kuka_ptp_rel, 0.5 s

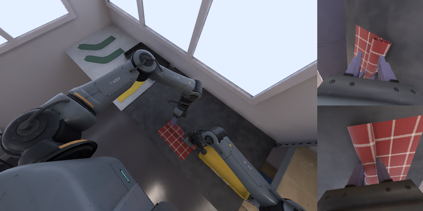R joints 64 22 -98 94 -63 -21 65, 392 -24 24, 0 18 -98, -100 -3 0, 32. L joints 79 16 -116 69 -71 35 57, 405 98 68, -56 -19 -81, 82 2 -57, 42. Torso joints 538. Base. Camera 200 42 797, 27 28 -92, 72 -69 0

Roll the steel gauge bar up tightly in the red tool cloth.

R: PTP_REL {A1 -0.47, A2 1.57, A3 -1.32, A4 4.86, A5 2.95, A6 -7.74, A7 0.72}
R: GRIP(22.4)
L: PTP_REL {A1 -0.04, A2 -3.88, A3 -3.41, A4 -6.15, A5 -1.55, A6 6.34, A7 -2.90}
L: GRIP(42.0)
